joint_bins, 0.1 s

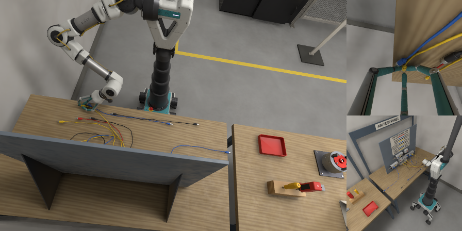R joints 42 62 -99 121 20 -105 94, 356 -464 816, 12 -72 -68, 93 -16 33, 14, tips 0 -13 200, 9 7 198, -13 8 199. Torso joints 456. Base. Camera 911 23 1964, -45 7 -89, -10 99 13

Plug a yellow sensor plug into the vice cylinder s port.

132 130 126 133 128 126 125 0 128 129 128 128 128 128 128 128 128 128 128 128 128
